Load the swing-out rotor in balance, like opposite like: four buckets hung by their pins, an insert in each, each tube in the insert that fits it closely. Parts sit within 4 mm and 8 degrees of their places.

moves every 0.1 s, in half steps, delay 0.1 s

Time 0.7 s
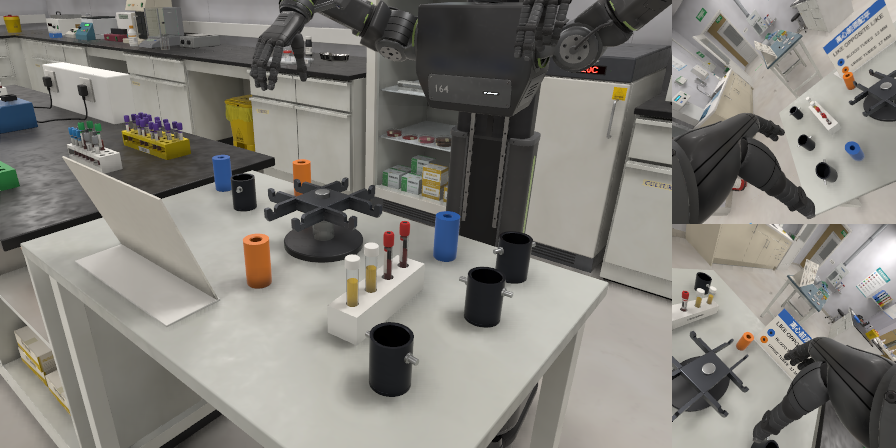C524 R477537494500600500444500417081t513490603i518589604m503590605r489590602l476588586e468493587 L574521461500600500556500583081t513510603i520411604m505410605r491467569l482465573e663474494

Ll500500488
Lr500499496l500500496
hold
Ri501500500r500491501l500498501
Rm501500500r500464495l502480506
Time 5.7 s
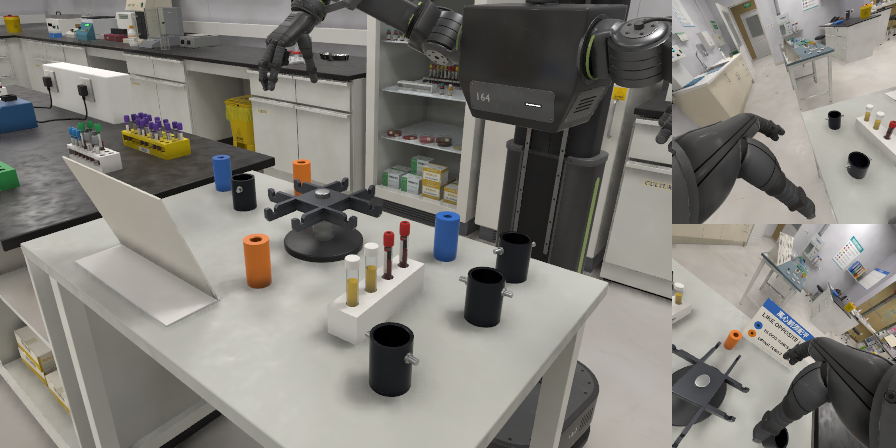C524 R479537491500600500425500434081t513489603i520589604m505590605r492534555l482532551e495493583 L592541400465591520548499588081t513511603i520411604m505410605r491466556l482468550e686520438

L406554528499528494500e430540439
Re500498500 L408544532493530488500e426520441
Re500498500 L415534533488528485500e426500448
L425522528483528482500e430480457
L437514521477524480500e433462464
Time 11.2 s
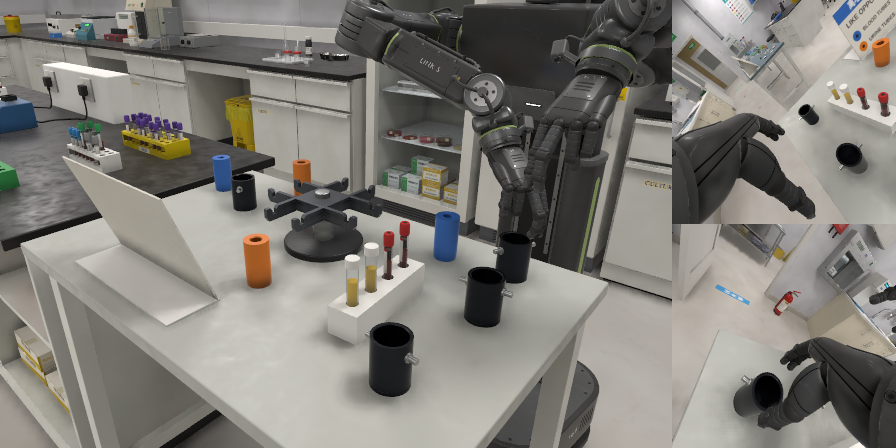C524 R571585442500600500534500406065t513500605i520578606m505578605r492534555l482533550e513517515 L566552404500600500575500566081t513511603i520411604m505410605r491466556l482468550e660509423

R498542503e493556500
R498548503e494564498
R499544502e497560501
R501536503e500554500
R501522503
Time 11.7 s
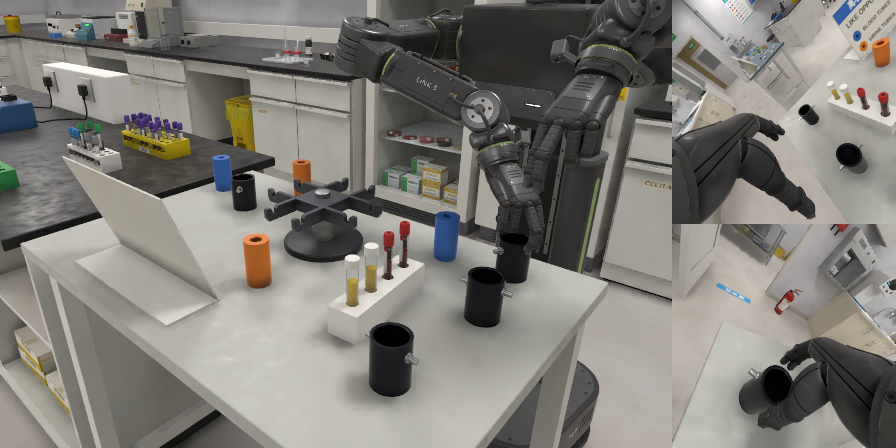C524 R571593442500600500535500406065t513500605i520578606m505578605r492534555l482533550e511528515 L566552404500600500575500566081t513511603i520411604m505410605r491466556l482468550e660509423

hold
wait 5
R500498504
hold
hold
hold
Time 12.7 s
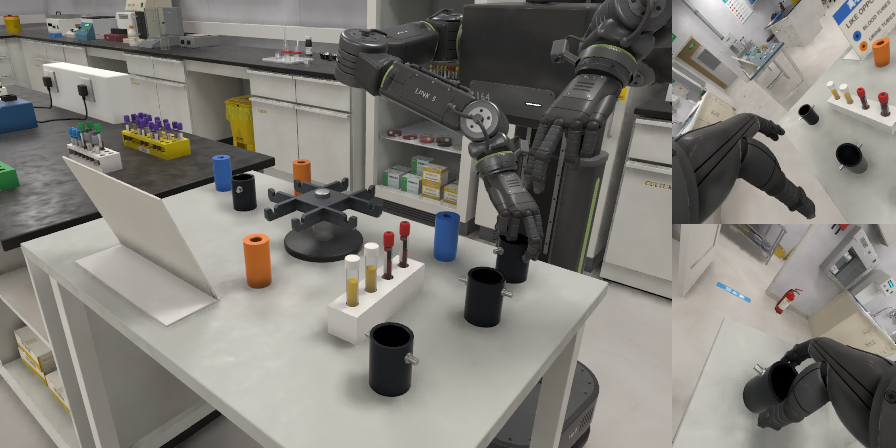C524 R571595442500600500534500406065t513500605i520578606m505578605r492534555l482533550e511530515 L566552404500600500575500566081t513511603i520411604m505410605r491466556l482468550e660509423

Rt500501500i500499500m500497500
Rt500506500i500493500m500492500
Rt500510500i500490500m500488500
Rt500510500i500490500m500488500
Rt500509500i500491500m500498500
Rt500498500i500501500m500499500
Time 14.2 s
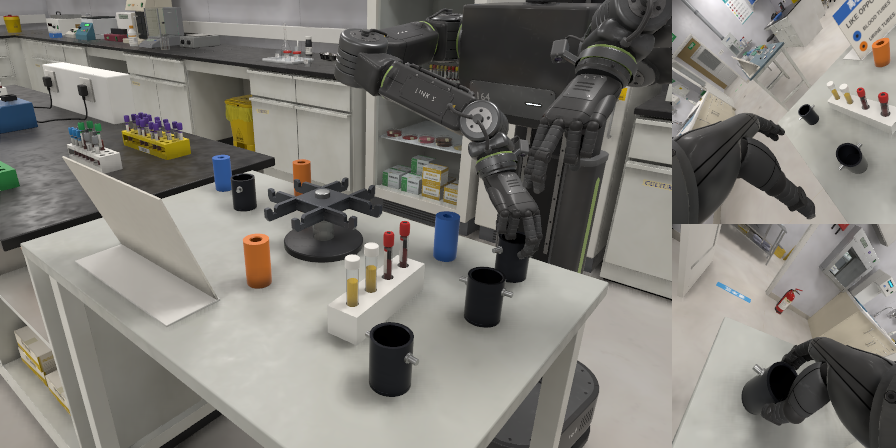C524 R571595442500600500534500406046t513508604i520567605m505567605r492533551l482533546e511530515 L566552404500600500575500566081t513511603i520411604m505410605r491466556l482468550e660509423

R500494504
R500476504500498500500r500500498l500500498
R497454505
R487420509500494500500
R473394516500492500500r500501499l500501499
R446382529500488500500
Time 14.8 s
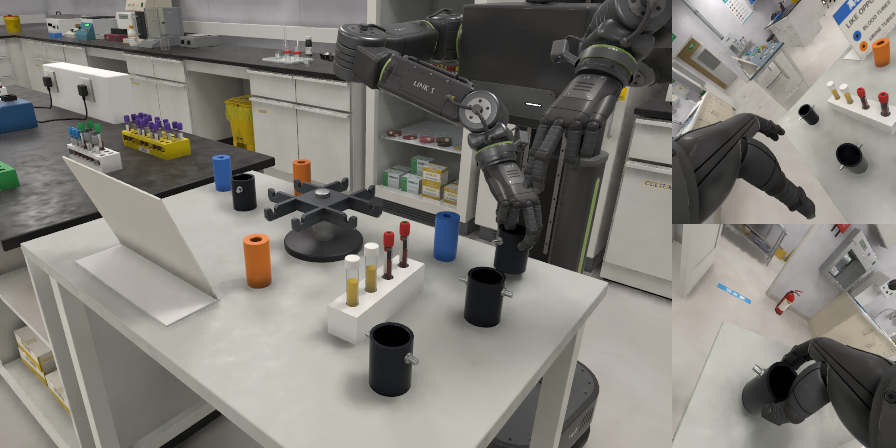C524 R570588443500600500536500407046t513508604i520567605m505566605r492533548l482533544e509524517 L566552404500600500575500566081t513511603i520411604m505410605r491466556l482468550e660509423

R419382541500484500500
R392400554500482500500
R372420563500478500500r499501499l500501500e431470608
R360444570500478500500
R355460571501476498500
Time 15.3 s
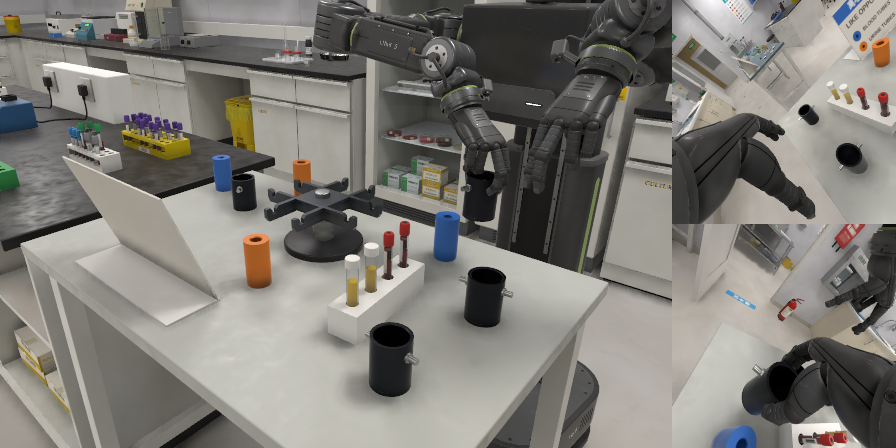C524 R552568451500600500546500411046t513508604i520567605m505566605r492535547l482535543e496516535 L566552404500600500575500566081t513511603i520411604m505410605r491466556l482468550e660509423

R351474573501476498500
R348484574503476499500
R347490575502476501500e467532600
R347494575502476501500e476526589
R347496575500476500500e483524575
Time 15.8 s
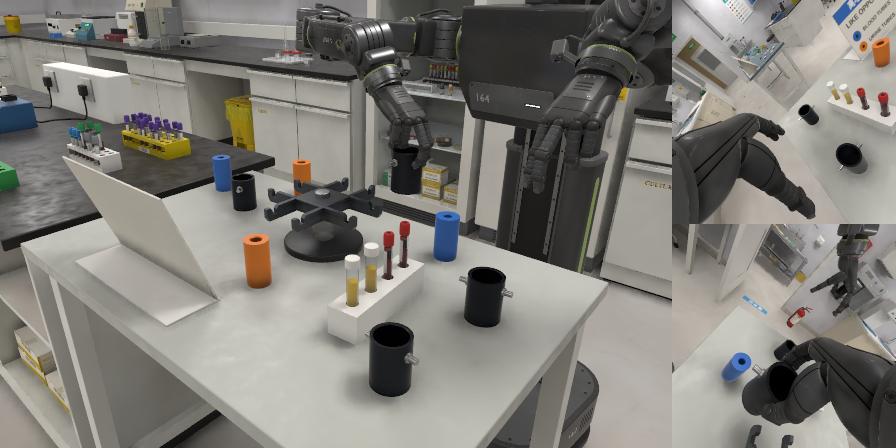C524 R523564465500600500560500420046t513508604i520567605m505566605r491535547l482535543e488522556 L566552404500600500575500566081t513511603i520411604m505410605r491466556l482468550e660509423

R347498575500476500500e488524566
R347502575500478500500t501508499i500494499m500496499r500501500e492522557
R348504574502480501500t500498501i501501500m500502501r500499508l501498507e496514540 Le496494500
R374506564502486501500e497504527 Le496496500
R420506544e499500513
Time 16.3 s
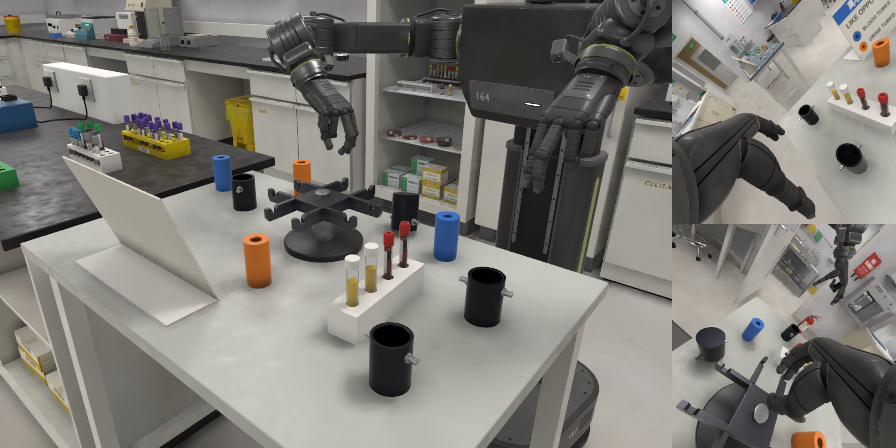C524 R493564479500600499571499430029t513519604i520561605m505560604r491534551l482534546e486525567 L566552404500600500575500566081t513511603i520411604m505410605r491466556l482468550e660509423

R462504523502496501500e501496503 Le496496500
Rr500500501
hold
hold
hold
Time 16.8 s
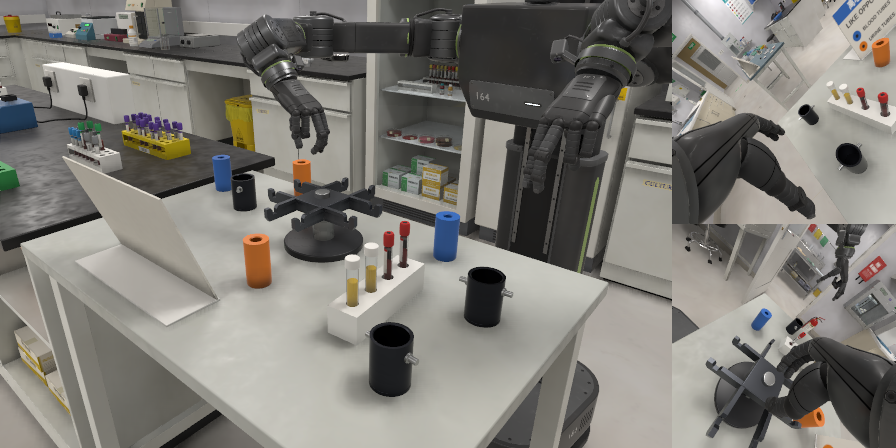C524 R486564483500600500573500431034t513516605i520563605m505562605r491534555l482533550e486525568 L566552404500600500575500566081t513511603i520411604m505410605r491466556l482468550e660509423

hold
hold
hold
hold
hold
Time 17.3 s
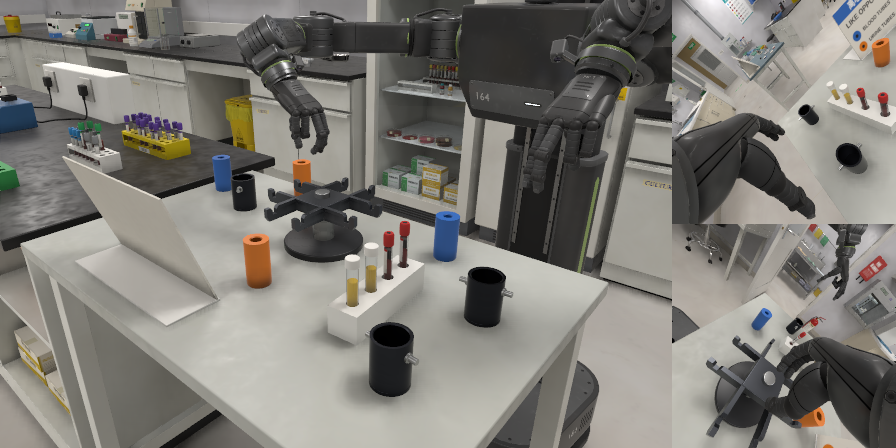C524 R486564483500600500573500431034t513516605i520563605m505562605r491534555l482533550e486524568 L566552404500600500575500566081t513511603i520411604m505410605r491466556l482468550e660509423

hold
hold
R526500514499498497500t500496500i500503500m500504500
R551502528499498494500t500491500i500509500m500509500
R583508544501496491500t500486500i500514500m500514500
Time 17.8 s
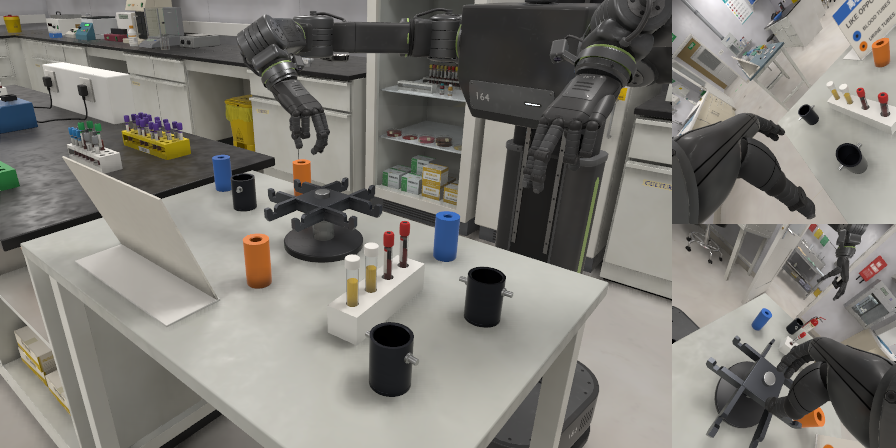C524 R488565484500600500573500432038t513514605i520564605m505564605r491534555l482533550e486525570 L566552404500600500575500566081t513511603i520411604m505410605r491466556l482468550e660509423

R603512554503494488500t500488500i500512500m500512500
R617520563507490485500e502512553
R621528568508490484500e503508552
R621538570511488483500
R617546570511488483500
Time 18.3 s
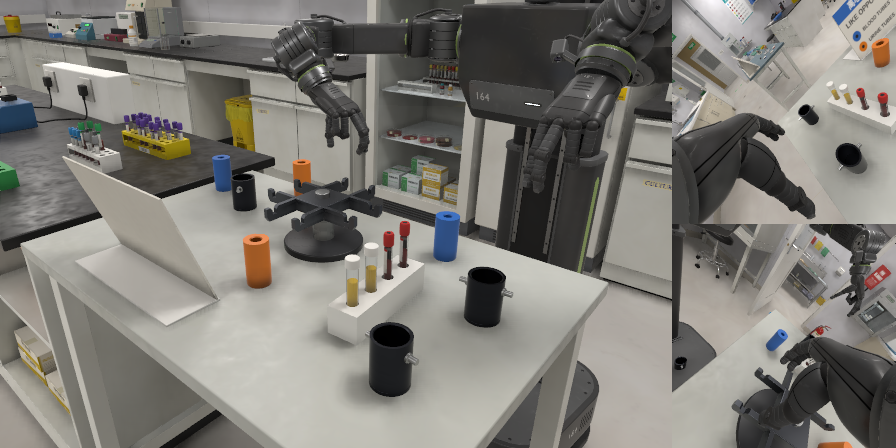C524 R508568494508600503576496435065t513501605i520578605m505578605r491534555l482533550e487527581 L566552404500600500575500566081t513511603i520411604m505410605r491466556l482468550e660509423

R613554568512488484500
R607562566512490484500
R605572565514490485500
R601582565514490485500e504534512
R598588563513490487500
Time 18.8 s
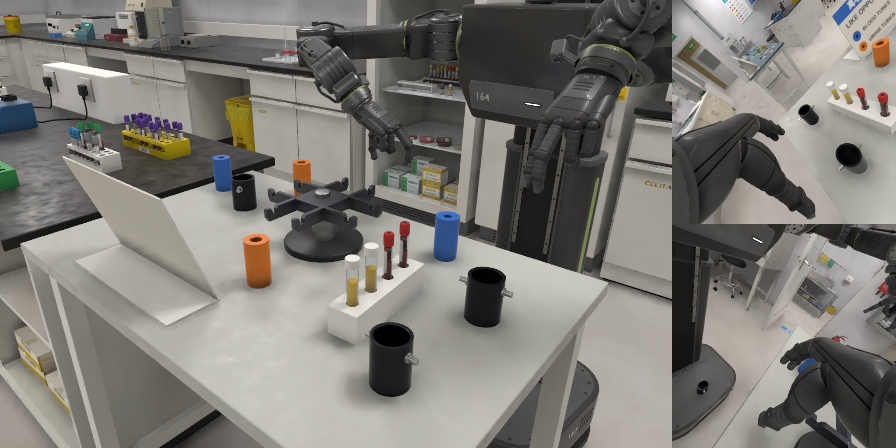C524 R530580507517598512580494440065t513501605i520578605m505578605r491534555l482533550e488533586 L566552404500600500575500566081t513511603i520411604m505410605r491466556l482468550e660509423

R593590562513492487500
R592592561510494488500
R589594562509494489500
R586598562507496493500
R582600562506496494500e511550498
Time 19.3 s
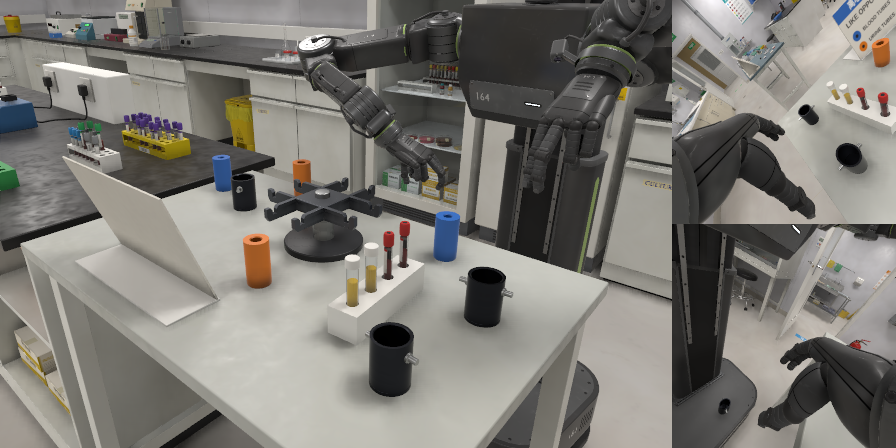C524 R548598519524595521582492444065t513501605i520578605m505578605r491534555l482533550e489542587 L566552404500600500575500566081t513511603i520411604m505410605r491466556l482468550e660509423

R578604560502500497500e513550499
R575606557500504500500
R571610555497508505500
R567612550492512509500
R566618542490514512500
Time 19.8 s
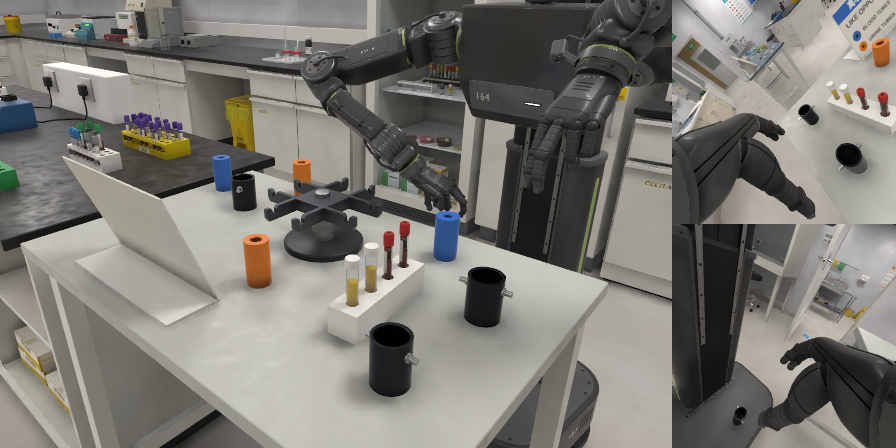C524 R563620530525594522581492442065t513501605i520578605m505578605r491534555l482533550e493553587 L566552404500600500575500566081t513511603i520411604m505410605r491466556l482468550e660508423

R562622530489516514500
R557626515488518516500
R552628500489520517500
R549630486488520519500
R548630476488520519500
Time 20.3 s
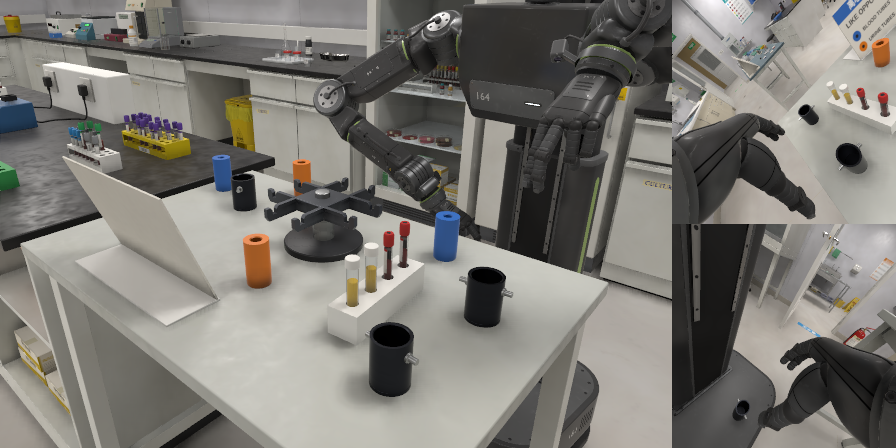C524 R574645534518598514575496434065t513501605i520578605m505578605r491534555l482533550e503572588 L566552404500600500575500566081t513511603i520411604m505410605r491466556l482468550e660508423

R549630467487520520500
R549628460487522520500
R549622458487522520500
R546612458488520519500
R536592466489516517500
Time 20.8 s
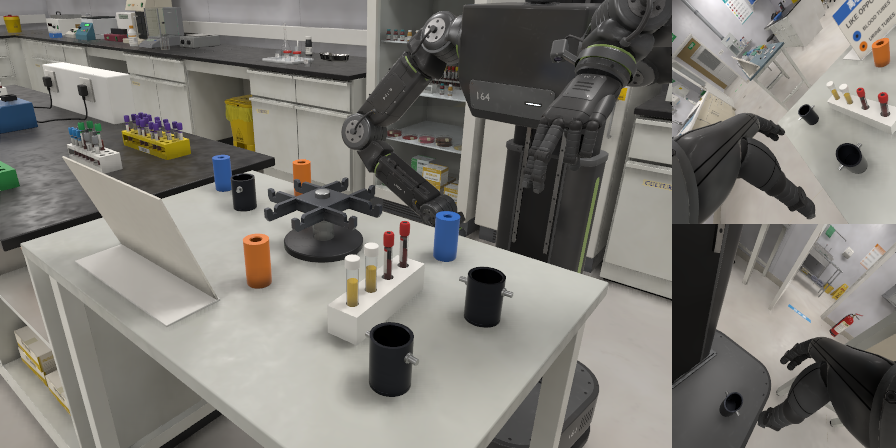C524 R584670526507600505566499425065t513501605i520578605m505578605r491534555l482533550e524591588 L566552404500600500575500566081t513511603i520411604m505410605r491466556l482468550e660508423

R528568475491512513500
R514540485
R507520493
hold
hold
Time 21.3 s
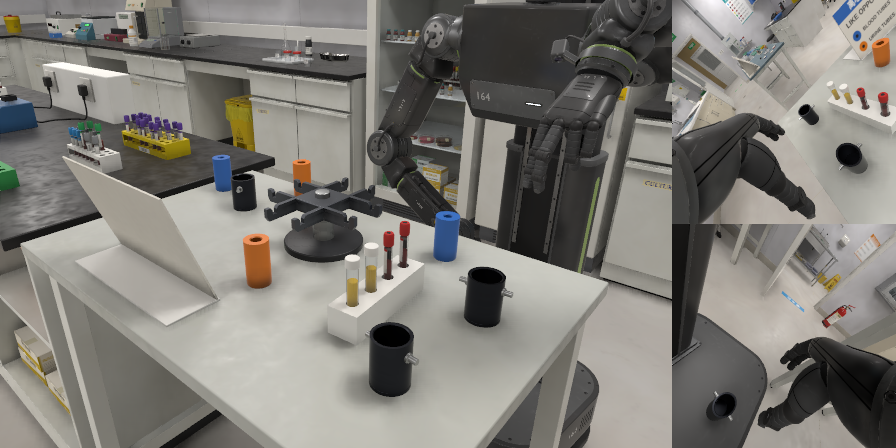C524 R588681522500600500561500421065t513501605i520578605m505578605r491534555l482533550e534596587 L566552404500600500575500566081t513511603i520411604m505410605r491466556l482468550e660508423

hold
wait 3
R498500499
hold
hold
hold
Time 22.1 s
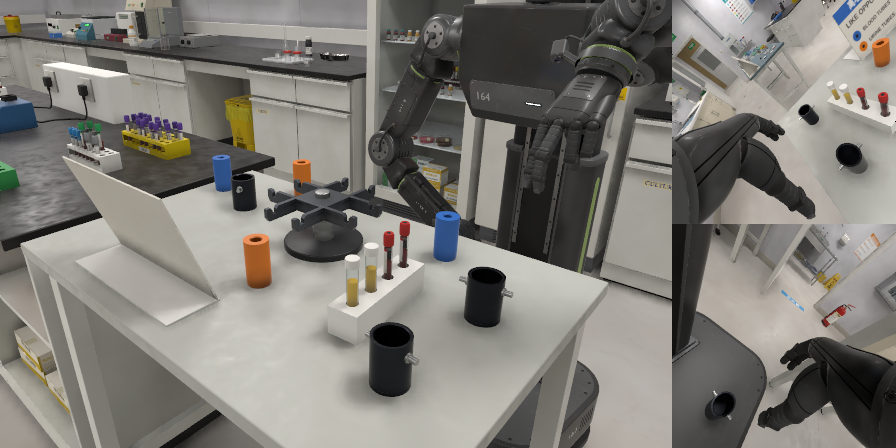C524 R588681521500600500561500421065t513501605i520578605m505578605r491534555l482533550e534596587 L566552404500600500575500566081t513511603i520411604m505410605r491466556l482468550e660508423

hold
R499502502
R499504502
R500510500e500512500 L501496503e499508502
R502516501e500520500 Le499512502
R502524501e499528502 Le499520502
R501530503e500532500 Le496522502
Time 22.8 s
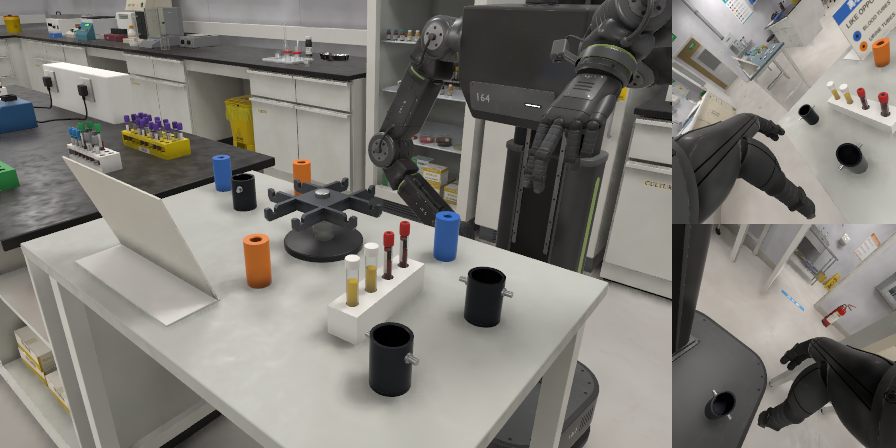C524 R588683521500600500561500421065t513501605i520578605m505578605r491534555l482533550e534599587 L566551404500600500575500566081t513511603i520411604m505410605r491466556l482468550e660510423

R499538502e500538500 Le496526502
R499544502e498544499 Le496528502
R500548500e498550499 Le495532504
R502552501e498554499 Le495534504
R502554501e500556500 Le493536503
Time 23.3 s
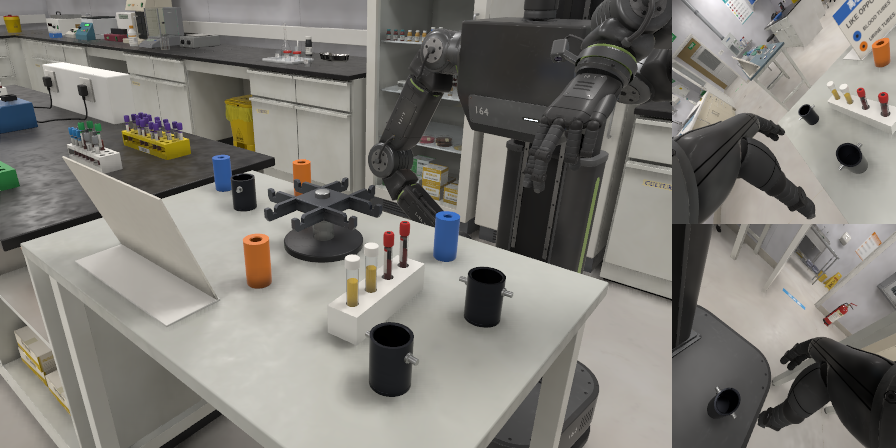C524 R588691521500600500561500421065t513501605i520578605m505578605r491534555l482533550e534607587 L566551404500600500575500566081t513511603i520411604m505410605r491466556l482468550e659516424

R501558503e500556500 Le492536505
R499558502e501558498 Le492536505
R499560502e501558498 Le492536505
R500558500e501558498 Le490534505
R500558500e500558500 Le490534505
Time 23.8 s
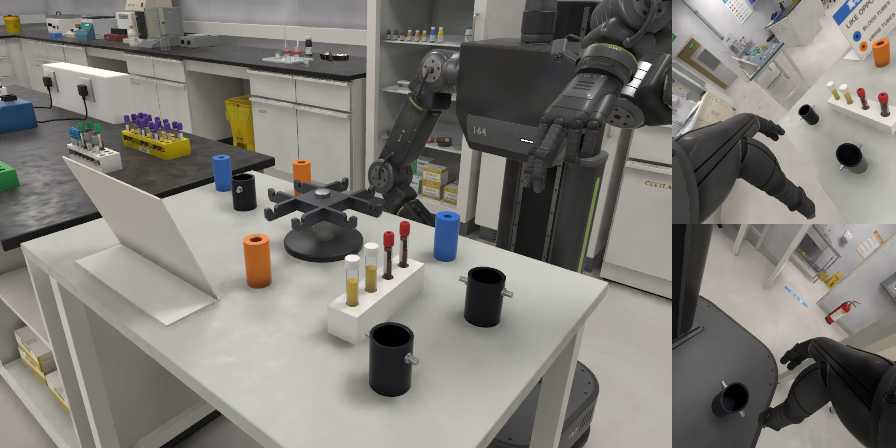C524 R588703521500600500561500421065t513501605i520578605m505578605r491534555l482533550e534619587 L566551404500600500575500566081t513511603i520411604m505410605r491466556l482468550e658523425

R502554501e499558502 Le490534505
R501552503e497556501 Le490534505
R501546503e497550501 Le490530505
R499542502e497544501 Le490526505
R500536500e500538500 L501500503e492522505
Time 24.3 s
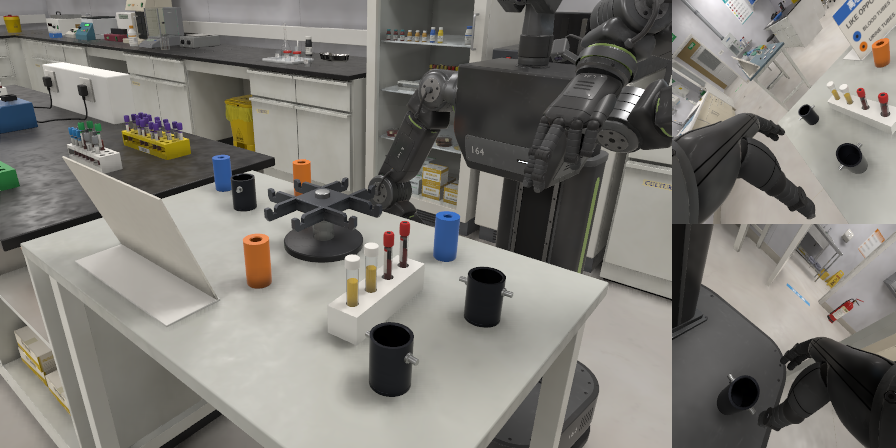C524 R588713521500600500561500421065t513501605i520578605m505578605r491534555l482533550e534629587 L566551404500600500575500566081t513511603i520411604m505410605r491466556l482468550e656529426

R500530500e500532500 Le493518503
R500524500e500524500
R500516500e500516500
Re500508500
hold
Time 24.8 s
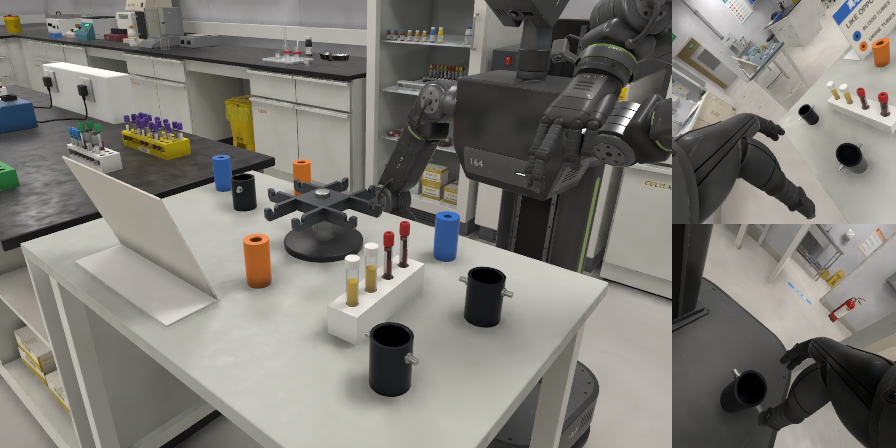C524 R588719521500600500561500421065t513501605i520578605m505578605r491534555l482533550e534634587 L566551404500600500575500566081t513511603i520411604m505410605r491466556l482468550e655532426

hold
R501504503500502500500
R506514506500514500500
R510528511500528500500
R515542514500544500500
R514552519499552502500
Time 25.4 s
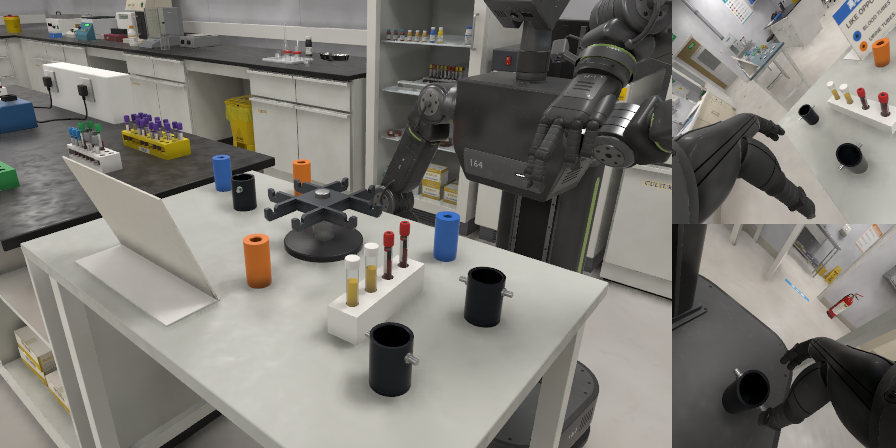C524 R589721522500600500554500416065t513501605i520578605m505578605r491534555l482533550e542635591 L566552404500600500575500566081t513511603i520411604m505410605r491466556l482468550e655532426

R513558520499544502500
R510560518499530502500
R506552513
R503540507
hold
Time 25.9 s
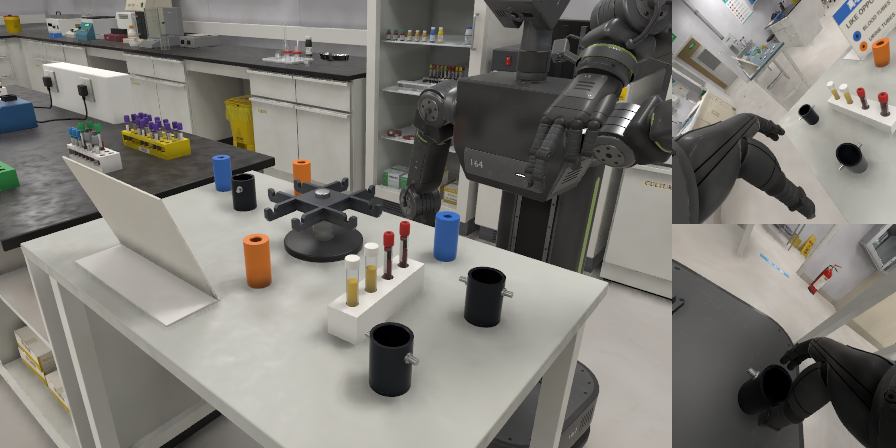C524 R591732524500600500533500406065t513501605i520578605m505578605r491534555l482533550e559638594 L566552404500600500575500566081t513511603i520411604m505410605r491466556l482468550e655532426

R501510503
hold
hold
hold
R500500500t500505500i500494500m500494500
Rt500511500i500488500m500489500
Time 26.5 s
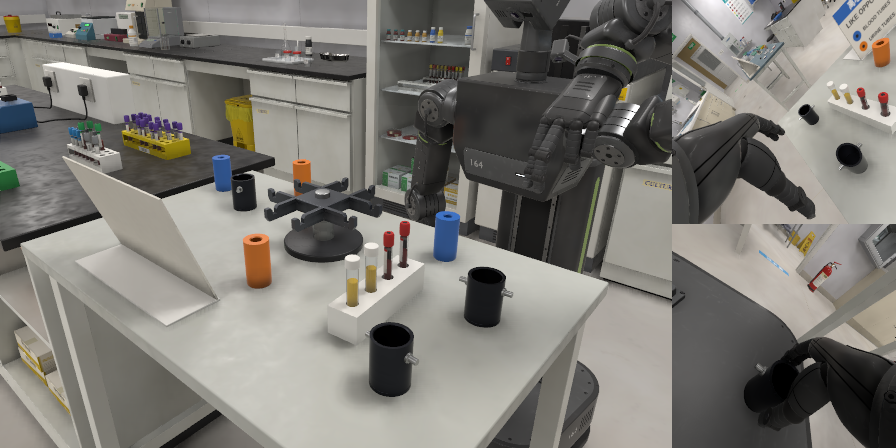C524 R591734525500600500533500405065t513501605i520578605m505578605r491534555l482533550e560638594 L566552404500600500575500566081t513511603i520411604m505410605r491466556l482468550e655532426

Rt500511500i500487500m500488500
Rt500511500i500495500m500490500
Rt500499500i499500500m501500500
Rt500505500i499498500m500499500r500500499
Rt501510499i499495500m500496499r500500497l500500498
hold
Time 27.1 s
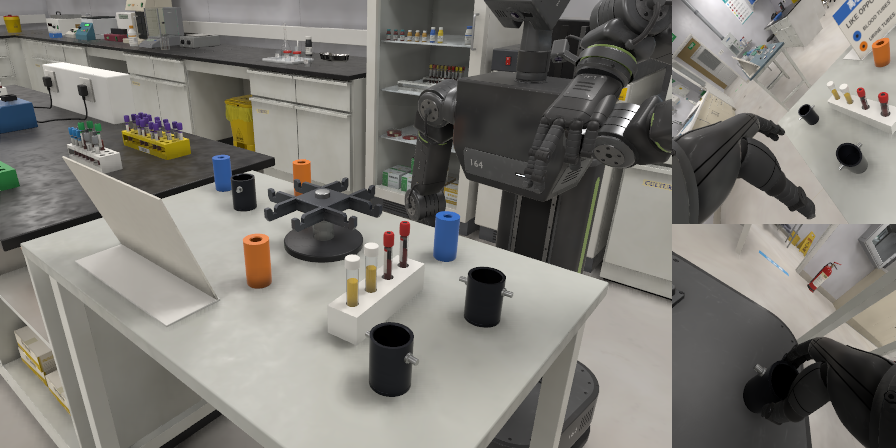C524 R591734524500600500533500405048t513509605i520569605m505569606r491534555l482533550e560638594 L566552404500600500575500566081t513511603i520411604m505410605r491466556l482468550e655532426

Rt501510499i500493500m500494499
Rt500510499i500492499m500493499r500500498l501500498
Rr500500498
Ri499493499r500500498l501500498
hold
Rt501511499r500500498l500500498
hold
L501500503
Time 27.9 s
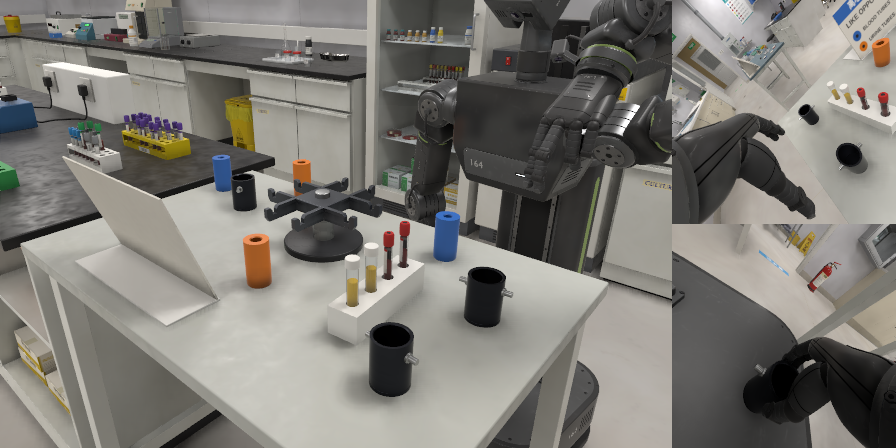C524 R591734525500600500533500405046t513509605i520568605m505568605r492534549l482533545e560638594 L566552404500600500575500566081t513511603i520411604m505410605r491466556l482468550e655532426

R499496502r500501498l500501499
R499488502e494490498 Le501494498
R502480501e497482498 Le504490498
R500472500e498472496 Le505484496
R500468500r500501499l500501499e499468497 L501500503e508482495
R500460500e500462500 Le508478495
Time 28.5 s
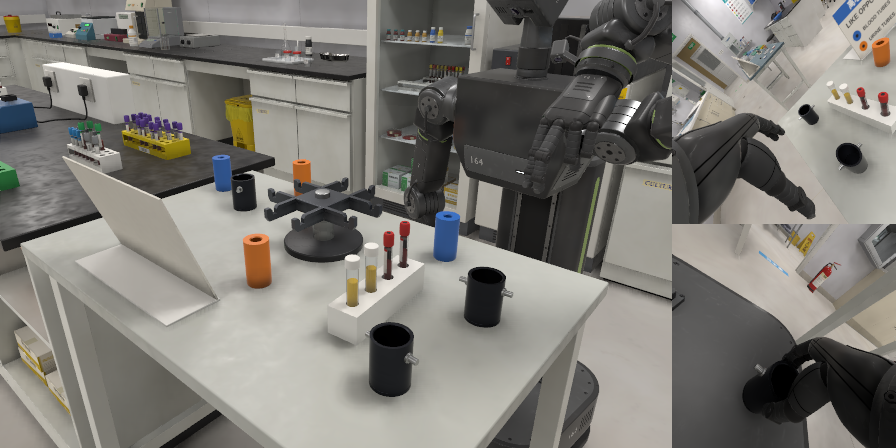C524 R591731525500600500533500405046t513509605i520568605m505568605r492535548l482534544e559634594 L566552404500600500575500566081t513511603i520411604m505410605r491466556l482468550e656530426

R502454501e500456500 Le508474495
R502450501e500450500 Le509470494
R501446503e500446500 Le509468494
R500444500e500444500 Le509466494
R500440500e499444502 Le508466495
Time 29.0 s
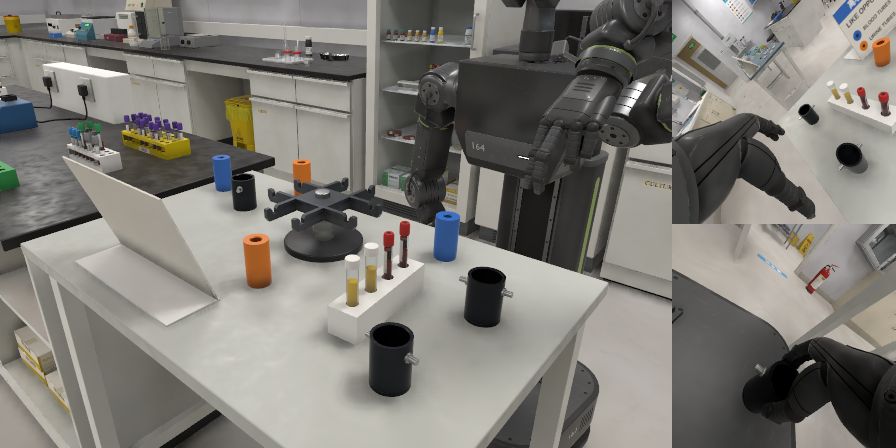C524 R591722525500600500533500405046t513509605i520568605m505568605r492535547l482535543e559625594 L566552404500600500575500566081t513511603i520411604m505410605r491466556l482468550e658524425

R500440500e498444503 Le508466495
R499438502e498444503 Le506466494
R501440503e499442502 Le506464494
R501440503e500442500 Le506462494
R501444503e501442498 Le505462496
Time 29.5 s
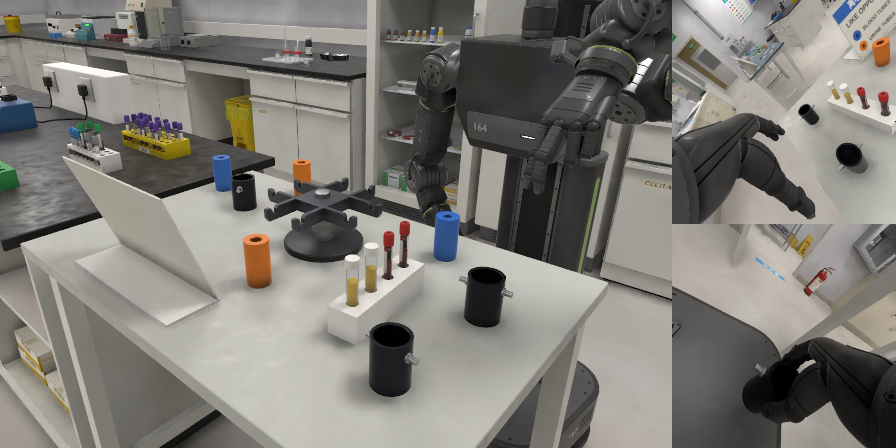C524 R591710525500600500533500405046t513509605i520568605m505568605r492535547l482535543e559614594 L566552404500600500575500566081t513511603i520411604m505410605r491466556l482468550e659518424

R500446500e502444497 Le505460496
R500452500e502448497 Le502464497
R500456500e502454497 L500496504e502468497
R500462500e500462500 Le502474497
R499468502e500470500 Le501478498
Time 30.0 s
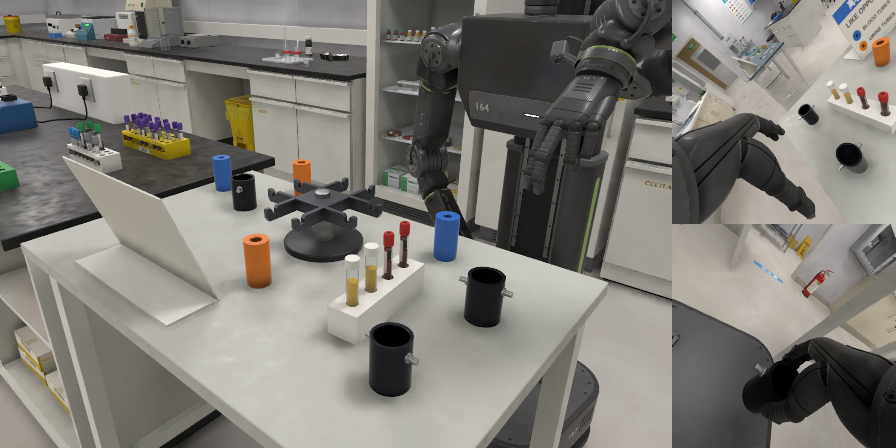C524 R591701524500600500533500405046t513509605i520568605m505568605r492535547l482535543e559604594 L566552404500600500575500566081t513511603i520411604m505410605r491466556l482468550e660511423

R501474503e500476500 L501496503
R501482503e500484500
Re500492500
hold
hold
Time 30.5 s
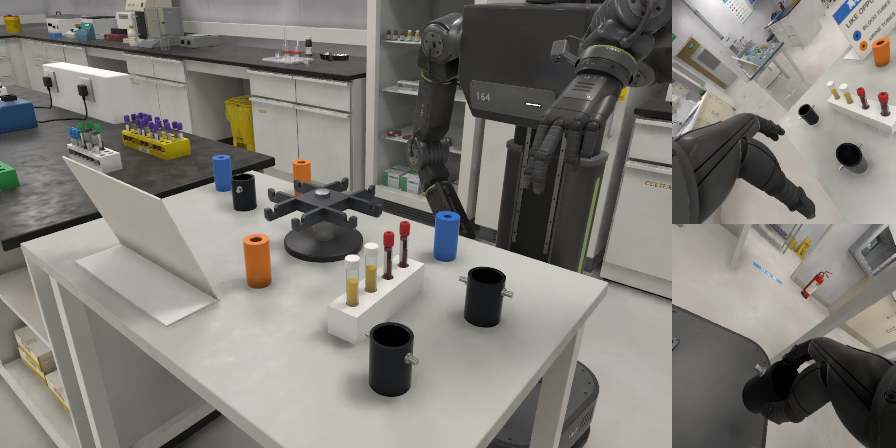C524 R591697525500600500533500405046t513509605i520568605m505568605r492535547l482535543e560600594 L566552404500600500575500566081t513511603i520411604m505410605r491466556l482468550e660508423

R497494501500498500500 L498502503i500501500
R490476501501494498500 L489522510500496500500t500494501i500508501m500506500e488510492
R479454503501488498500 L476552515500492500500t500489501m500511500e473510487
R467424507503482495500 L459588526500484500500t500492501i500507501m500510500e446512480
R457400511504474491500 L446616532500478500500t500495500i500504500m500505500e421508475
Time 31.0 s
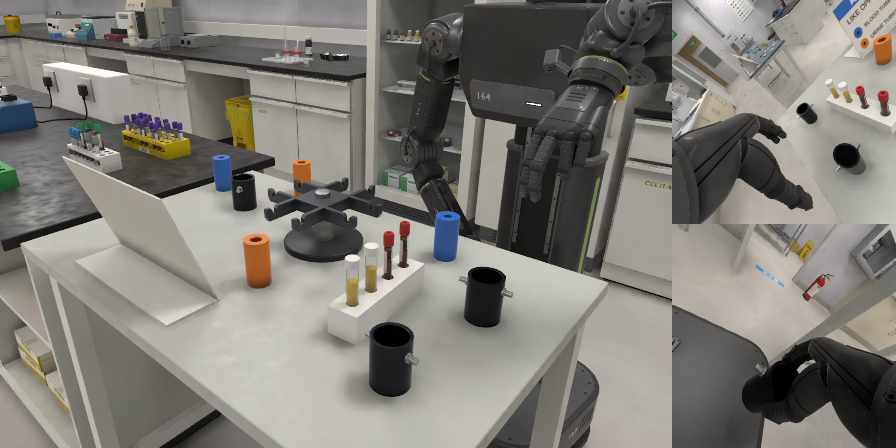C524 R588691524500600500537500407046t513509605i520568605m505568605r492535547l482535543e551599595 L563558405500600500572500569069t513502605i520419605m505420605r491466556l482468550e656509421

R451378516508468488500 L441628536500474500500t500496500
R450366523509464487500 L441628536499476502500t500488501i500506500m500505500r500500498l501499498
R449360527511462486500 L451610533499482502500t500499500i500501500m500501500r501500500l501500500
R448358529512462484500 L464584527t500503500i500499500r500500501
R449356527511462483500 L479550518499494502500r500500501l500500501
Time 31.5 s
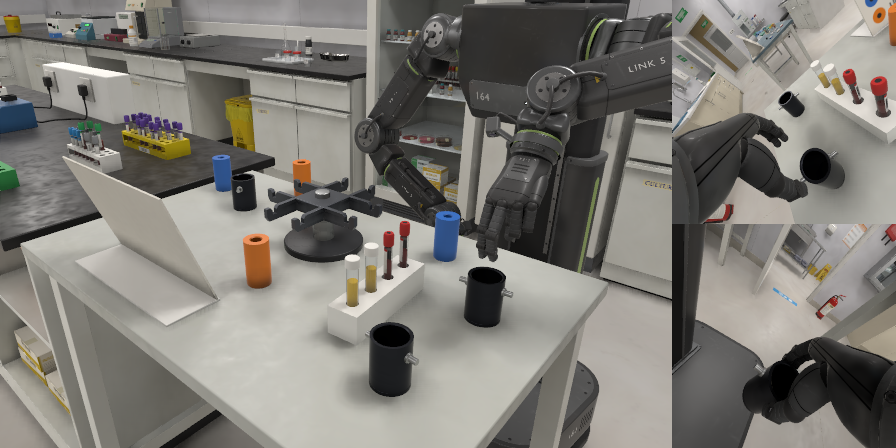C524 R578666528507600506557501418046t513509605i520568605m505568605r492535547l482535543e520586594 L553582411501600500562500579061t513497605i520423605m505423605r492466555l483468550e638513417

R452356524510462485500
R454356520508462484500 L497508505
R454358513508464484500
R451360499510464485500e422394469
R449360484511466483500e436400463
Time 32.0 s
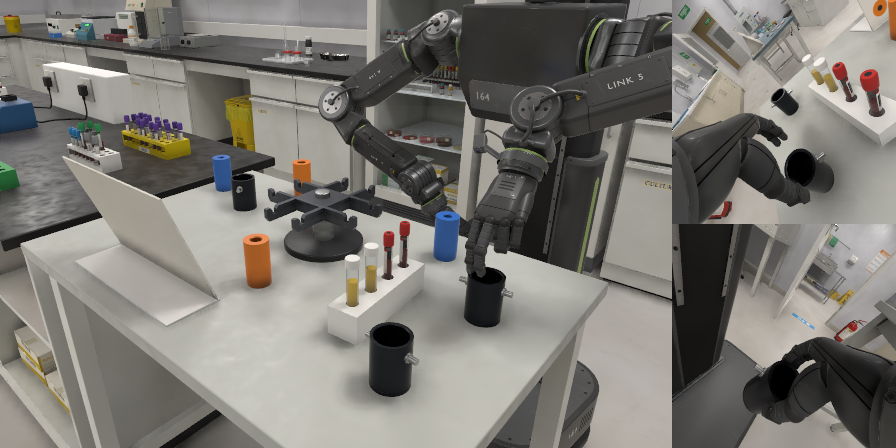C524 R569638531515598513576498435046t513509605i520568605m505568605r492535547l482535543e499565589 L551585412500600500561500579065t513500605i520422605m505422605r492466556l482467550e636514417

R451360466515470481500
R454360454516472479500
R458360451515478481500
R458360451511480486500
R454362454
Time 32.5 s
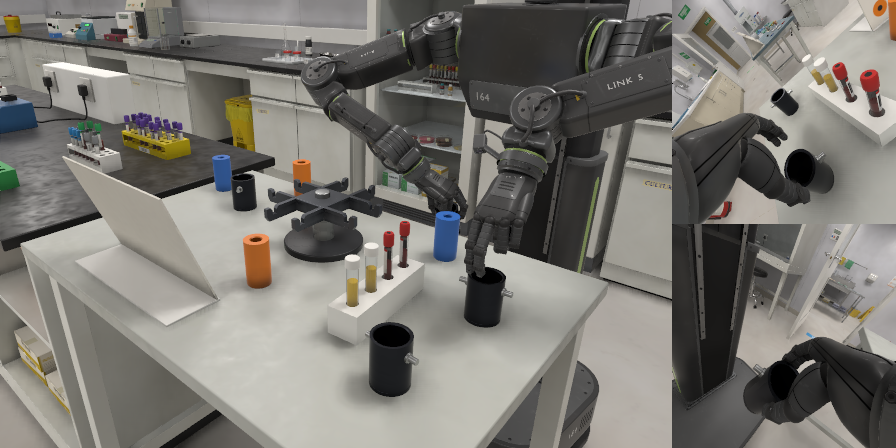C524 R560611524522594525585494448046t513509605i520568605m505568605r492535547l482535543e491550582 L551585412500600500561500579065t513500605i520422605m505422605r492466556l482467550e636514417

R445364456500492496500e481430485
R435366456494496501500e485430498
R425368457492500505500e487432509
R417374459488504507500e493438515
R412382460487506509500e495446518
